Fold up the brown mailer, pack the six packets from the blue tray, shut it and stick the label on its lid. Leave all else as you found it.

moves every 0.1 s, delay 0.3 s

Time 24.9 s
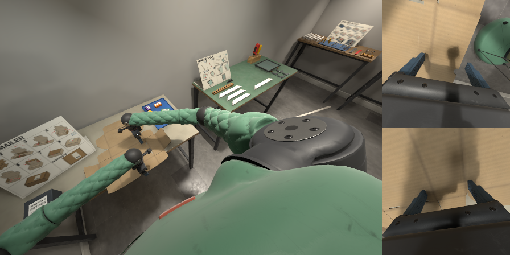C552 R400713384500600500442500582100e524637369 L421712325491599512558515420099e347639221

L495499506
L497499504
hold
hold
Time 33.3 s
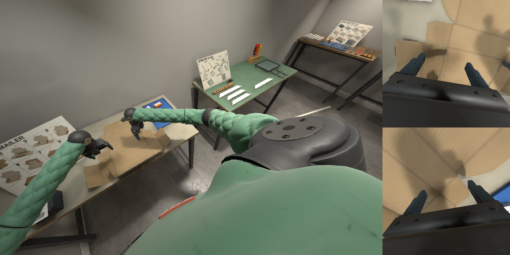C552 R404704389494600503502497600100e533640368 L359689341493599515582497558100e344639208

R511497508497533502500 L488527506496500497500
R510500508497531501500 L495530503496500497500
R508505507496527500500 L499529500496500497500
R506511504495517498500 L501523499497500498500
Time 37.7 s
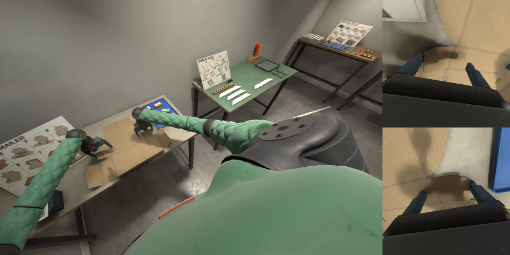C552 R410713395494600496582508557102e534651358 L349704353515598510580482557101e349642221

L535493524499500502500
L535507524496500506500
L533519522493500509500
L527527517493500510500
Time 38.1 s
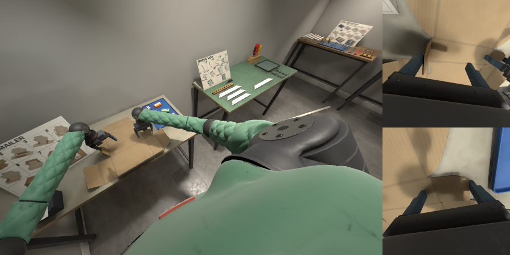C552 R410713395494600496582508557101e534651357 L361696361520597514580476555100e351642225

L517526511495500508500
L504506502499500503500
R499499498 L492483493502500498500
R504495501497500504500 L480474484
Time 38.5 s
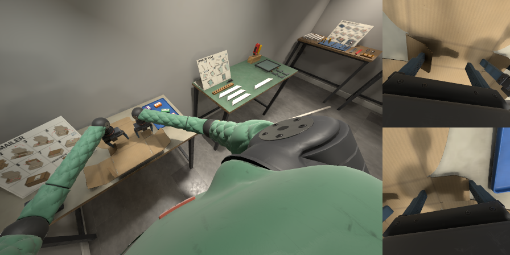C552 R410713394494600495582508556101e533651357 L374705369507600505582491557100e358644239

R509491505495500507500 L474477479500500500500
R512489508495500509500 L473485479499500501500e485489490
R511490506495499508500 L477493482499500501500
R507494504497499505500 L487498489499500501500
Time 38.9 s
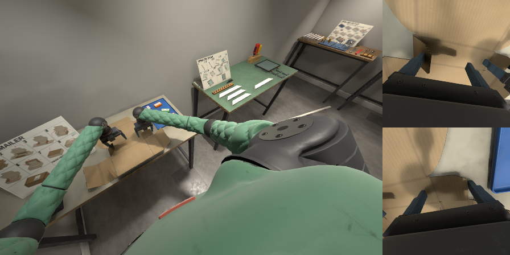C552 R411712395491599493582512556101e535651357 L369700366507600505582491557100e357643237

R502497502499500502500 L496499496
hold
L500499499
hold
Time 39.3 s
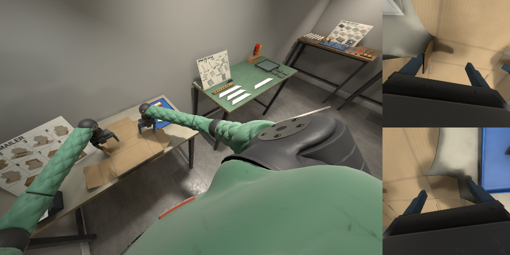C552 R414709397481597488580522556101e542652357 L361697360506600504582493557100e351640231

hold
R501498498
R501498498
R501498498
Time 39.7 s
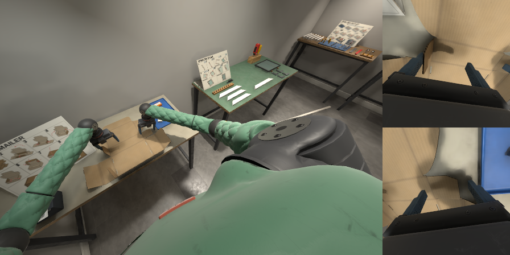C553 R414709397482597487580522556101e543652357 L361697360506600504582493557100e351640231

L500499499
hold
hold
hold
R503501501501500501460 L499499497499500500460
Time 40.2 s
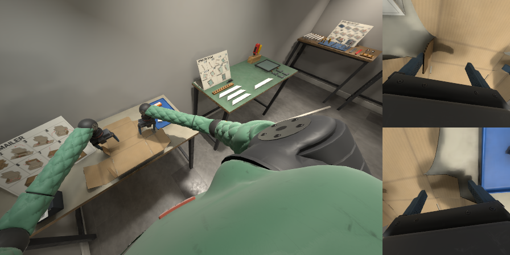C552 R414709397482597488580522556101e543652357 L361697360506600504582493557100e351640231

R506504504501501501460 L496500495497500499460
R508506505502501501460 L491501494494500499460
R508506504502500502460 L488503493492500498460
R506504503502500502478 L488503492492500498460
R504502502 L488502491492500498460
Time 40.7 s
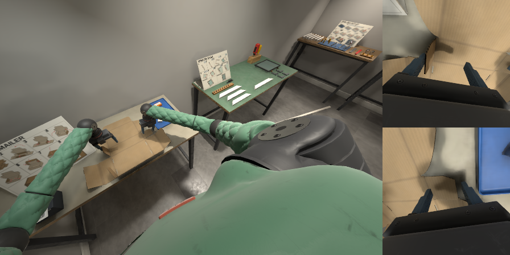C552 R416710399481597489580522555060e544652357 L359698359507600501582494557081e351639231

R500500499 L490501493494500498465
R498500497 L493501495496500499500
R496500496 L497501497
R495498495 L498501497499500500500
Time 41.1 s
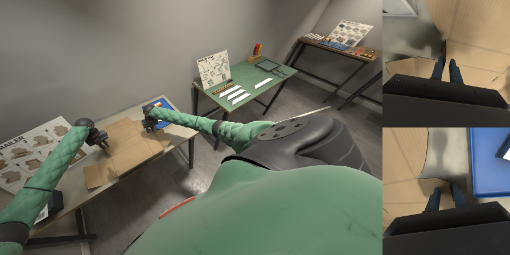C552 R418713400479597491580523556030e547653356 L353699356510599489582499558006e350637234

R493491493499500501500 L499501498499500500500
R491483492499500502500
R488477491499500503500
R485475488 L503501499501500499500
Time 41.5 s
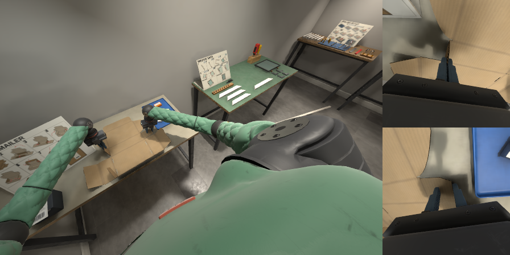C552 R417712399479597491580522556031e546653356 L351699355510599486582500557002e350636236

R484476483498500501500 L505499497506500502500
R486479480499500498500 L506496493512500506500
R492483478501500494500 L508493489518500512500
R497486476503499491500 L511492486524500516500
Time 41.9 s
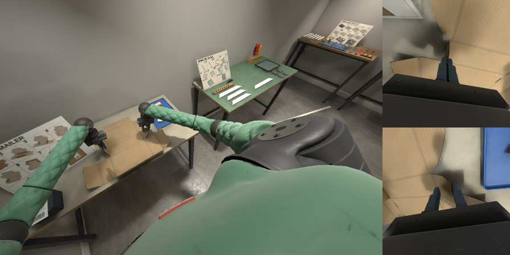C552 R412703395477597490580525555031e544652356 L352699355507599487582502557002e350636236

R502491476505499488500 L513493483528500519500e495510445
R506495478505499487500 L514495481529500520500
R508499481503500489500 L514497483529501520500
R509501484501500492500e489497502 L514499485527501519500
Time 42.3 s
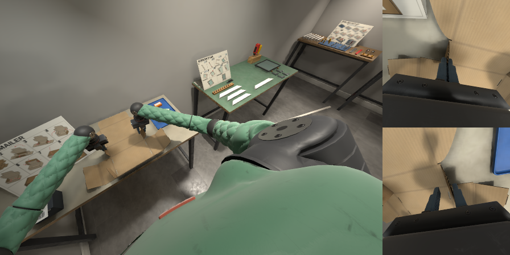C552 R409697386487599492581515556031e540652357 L355697350489598515582501558002e347639219

R508502488500500495500 L512501488521501515500
R507502492499500497500 L510502491515501511500
L506503495508501506500
R502500499
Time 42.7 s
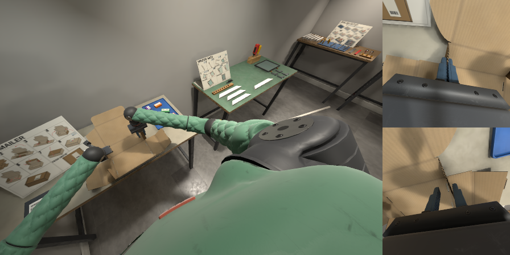C552 R412697379501600496582501557031e536651359 L360695344464578551581500558002e348645196

hold
hold
hold
hold
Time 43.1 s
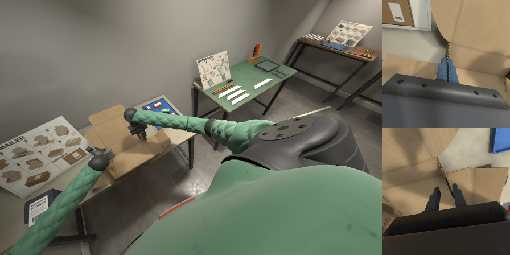C552 R413698378503600496582500557031e535651359 L361695343458569559582500558002e351648189

hold
hold
hold
R502499500500500500470
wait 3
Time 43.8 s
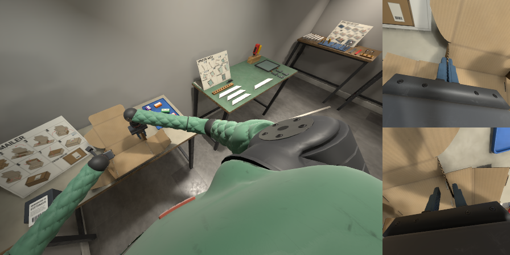C552 R413698378503600495582500557031e536651359 L361695342458569559582500558002e351648188

hold
hold
hold
hold
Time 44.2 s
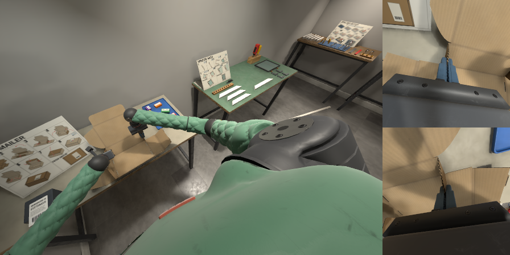C552 R413698378503600495582500557003e536651359 L361695343459569559582500558002e351648188

R502501500 L502503498
R502503499 L502503497
R504504496 L504504494
R506505493 L506505491
R508506492 L507506490
R508506492 L507507491
R506506495 L505507494
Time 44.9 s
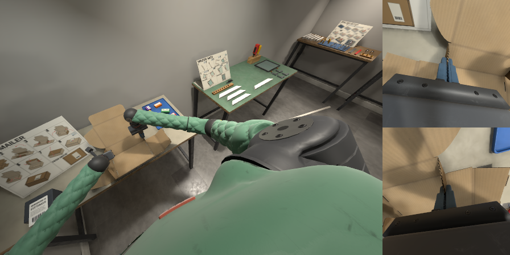C552 R413698377503600496582500557003e536651358 L361695342458568560582500557002e351648187

hold
hold
L501502498498500499540
R503505499 L502498497498500499540e495496505
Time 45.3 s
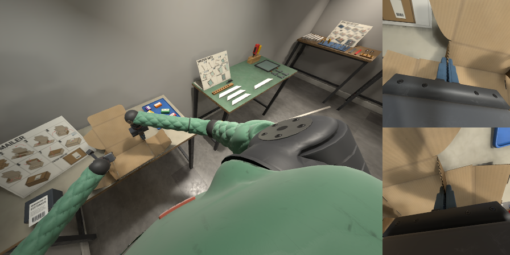C552 R414699375502600497582500557003e538652358 L363696340458568560582499557002e351649185

L506489490498500499540
L508479482497500499537
L498481469491500494500
L483486458484500489500
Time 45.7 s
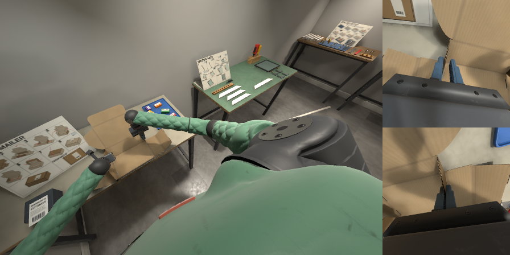C552 R415699375503600496582500557002e538652358 L363696339459569560582499557027e351648185

L472491453480499486500e471461482
L466496453479499485500e473461485
L467508456480499485500
L474521463483499487500
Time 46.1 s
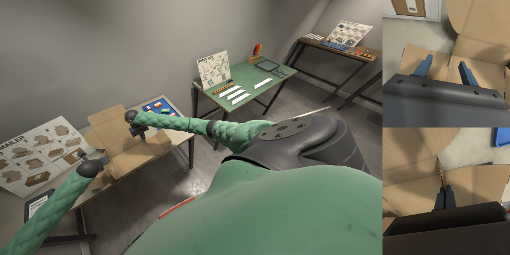C552 R415699375503600496582500557002e538652358 L361689326465579550582500557064e344639178

L485532479489500492500
L494539492
L501535498
L503525500
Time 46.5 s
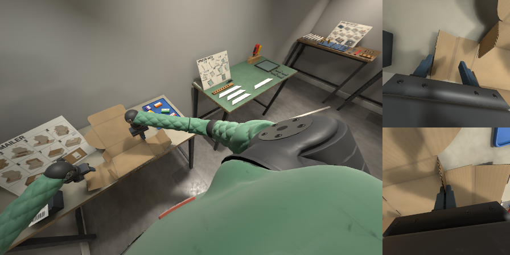C552 R415698375503600496582500557002e539652358 L348693308482595525581499558064e336626171

L506509504
L510496507
L514484510
L516479511e498501515
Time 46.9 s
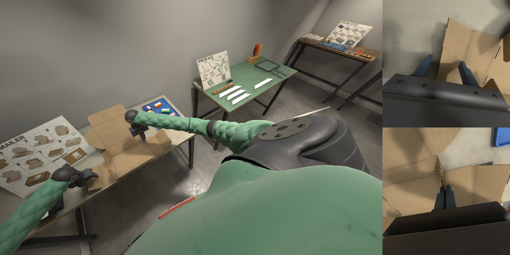C552 R415698375503600496582500557002e539652358 L346708306485597521581500558064e339631171

L517486511
L516497511
L511502507
L506502503
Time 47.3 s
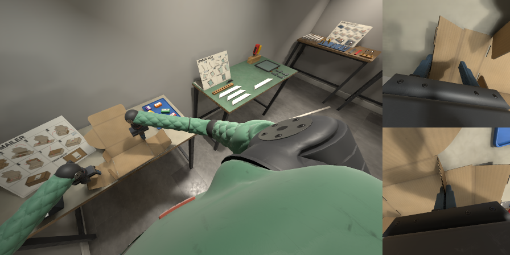C552 R415699375503600496582500557002e538652358 L351704310485597521581500558064e339632175

hold
hold
R503505497502500501500 L500499501500500500460
R504506496504500503500 L499499503500501500460
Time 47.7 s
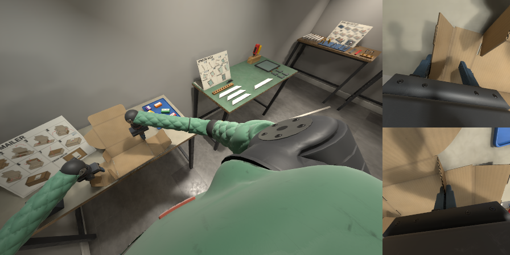C552 R415699375503600496582500557002e538652358 L355703313485597521581500558064e340634178

R505506495507500506500 L500499503500501500460
R506507495509500507500 L501499501500500500460
R506508494510501508500 L502498500500500500460
R506508494511501508500
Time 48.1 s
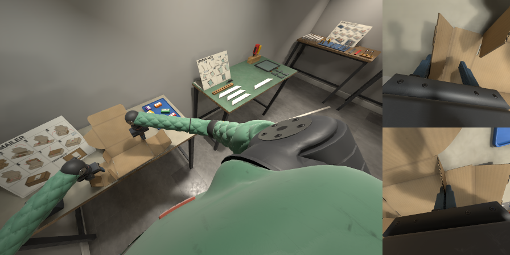C552 R415699375501600500582500557002e540652358 L355703314485597521582500558063e340634179

R506507494510500507500 L501496500
R505506495507500506500 L501492499
R504505496504500504500 L502484500
R503504497503500502500 L505476502
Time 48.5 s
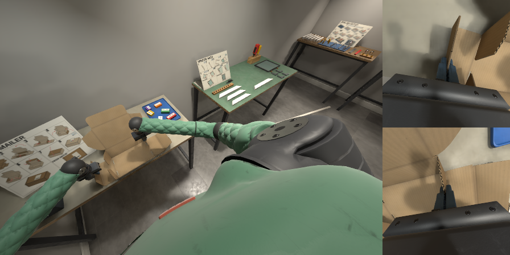C552 R417700372489598517582500557002e549655355 L355703314486597521582499558002e340634179

L510470507
L515468511
R503503499500500499500 L519470514
L522475515e500502524
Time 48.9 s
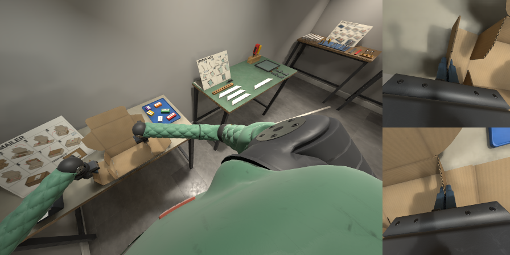C552 R417702371481595526582501557002e554656353 L355697314486597521582499558002e339632179

R503504499501500500500 L523481515
R503505498503500501500 L522485515
R504507496508500504500 L518491511
R505510495511500506500e511505494 L513495508
